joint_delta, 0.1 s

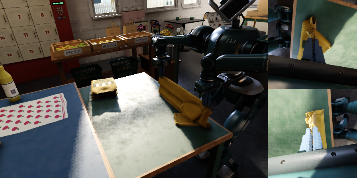R joints 83 54 -75 121 92 -100 -23, 378 -203 145, -2 0 -100, -100 0 2, 4. L joints 111 48 -109 119 -78 82 -23, 385 184 143, -3 1 -100, 100 0 -3, 4. Torso joints 288. Base. Camera 966 688 618, -35 -81 -47, -90 43 -7

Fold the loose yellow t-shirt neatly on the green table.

R486482490454494504472502 L477484495459499495473496 B500500500
